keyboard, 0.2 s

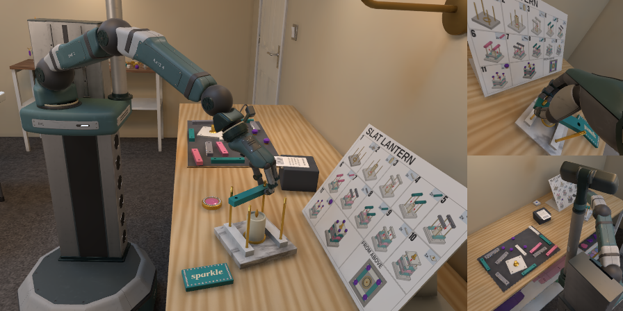R 99 415 802, 23 96 16, 59 -1 -81, 17, tips 15 31 124, 21 62 125, 4 64 125. Base. Camera 545, 2 39 92, 100 -5 0

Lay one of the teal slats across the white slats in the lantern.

> d1 r12 x15 thumb 1 1 -1
